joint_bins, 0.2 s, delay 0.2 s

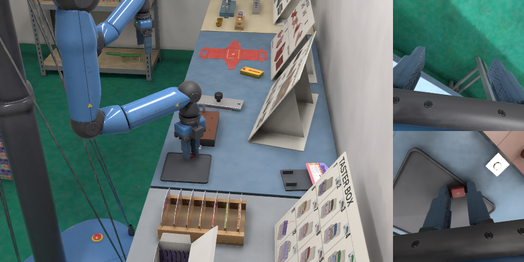R joints -4 -9 107 0 -98 75, 379 -195 21, 0 0 -100, 95 33 0, 27. L joints 34 16 99 0 -115 -34, 445 457 134, 0 0 -100, 0 100 0, 94. Torso joints 755. Base. Camera -133 -1442 965, 33 78 -54, 92 -40 -1

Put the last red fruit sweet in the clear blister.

128 128 128 128 128 128 40 128 128 128 128 128 128 255 128 128 128 128
